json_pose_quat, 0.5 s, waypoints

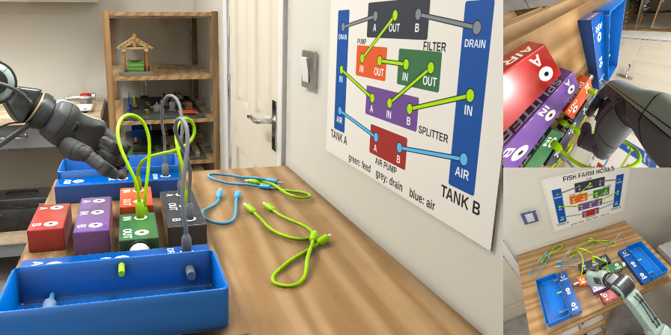R 522 123 112, 73 -44 -52, 34 90 -28, 5, tips 22 39 129, 24 74 131, 8 52 89, -14 49 80. Base. Camera 532 -835 371, 22 94 -25, 97 -23 0
{"arm": {"position": [0.522, 0.123, 0.112], "rotation": [0.440, 0.091, 0.868, -0.210], "gripper": 0.005, "thumb": [0.022, 0.039, 0.129], "index": [0.024, 0.074, 0.131], "middle": [0.008, 0.052, 0.089], "ring": [-0.014, 0.049, 0.080]}, "base": [0.000, 0.000, 0.000]}

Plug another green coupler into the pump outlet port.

{"arm": {"position": [0.540, 0.111, 0.086], "rotation": [0.497, 0.190, 0.796, -0.289], "thumb": [0.023, 0.039, 0.129], "middle": [0.008, 0.053, 0.089]}}
